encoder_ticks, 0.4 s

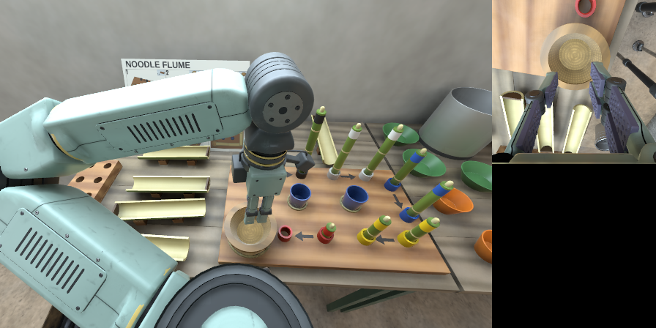R joints -59 105 52 143 50 103 -2, 440 -56 158, 0 8 -100, -100 0 0, 40. Torso joints 590. Base. Head -8 48. Camera 234 -11 518, 66 -9 -74, -14 -99 0
1378,3245,2635,3670,2616,3224,2021,40,590,0,0,2048,1957,2595

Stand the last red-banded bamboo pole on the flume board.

1094,3252,2647,3665,2655,3229,2320,40,590,0,0,2048,1957,2594
